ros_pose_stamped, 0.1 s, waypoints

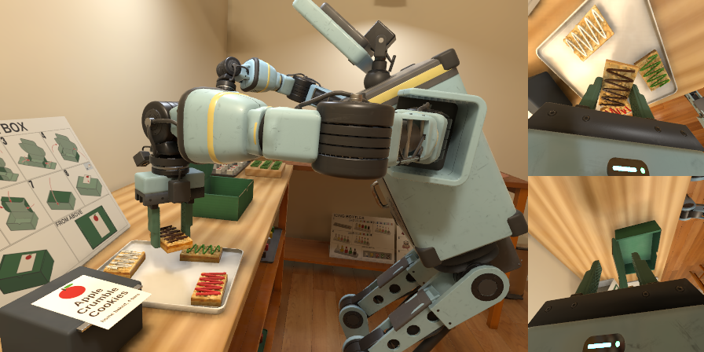R 610 -162 231, 4 33 -94, -100 3 -3, 54. L 530 437 74, 0 0 -100, -67 -74 0, 47. Base. Camera 287 994 326, 13 -97 -22, -99 -15 5
right_pose: {position: {x: 0.6102, y: -0.1624, z: 0.2307}, orientation: {x: -0.689, y: 0.705, z: 0.107, w: 0.130}}
right_gripper: {position: 0.0544}
left_pose: {position: {x: 0.5300, y: 0.4367, z: 0.0738}, orientation: {x: 0.933, y: -0.360, z: 0.001, w: 0.000}}
left_gripper: {position: 0.0473}
base: {forward: 0.0000, left: 0.0000, turn_left: 0.000}

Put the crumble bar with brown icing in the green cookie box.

right_pose: {position: {x: 0.6100, y: -0.1628, z: 0.2306}, orientation: {x: -0.689, y: 0.705, z: 0.107, w: 0.130}}
left_pose: {position: {x: 0.5264, y: 0.3568, z: 0.1065}, orientation: {x: 0.890, y: -0.456, z: 0.001, w: 0.000}}
left_gripper: {position: 0.0435}
base: {forward: 0.0000, left: -0.0004, turn_left: 0.000}
